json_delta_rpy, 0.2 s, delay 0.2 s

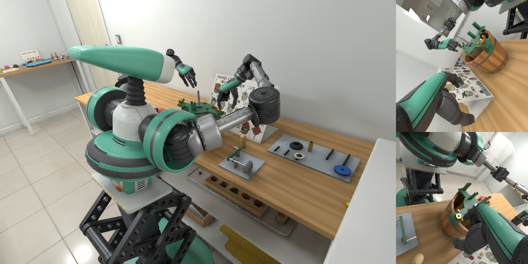R 504 -82 221, -3 2 -100, -61 79 3, 26, tips 15 20 124, 14 79 126, 7 43 74, -10 40 66, -22 39 60. L 628 284 224, 23 -29 -93, 27 94 -23, 76, tips 16 -1 124, 24 -93 126, 6 -92 125, -10 -40 66, -21 -39 60. Base. Camera -267 -662 669, 60 61 -52, 68 -73 -9

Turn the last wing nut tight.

{"right": {"position": {"x": -2.6, "y": -3.3, "z": 0.6}, "rotation": {"roll": -0.1, "pitch": -0.1, "yaw": 1.8}, "grip": 0.22, "index": {"index_x": 0.1, "index_y": -1.4, "index_z": 0.4}}}
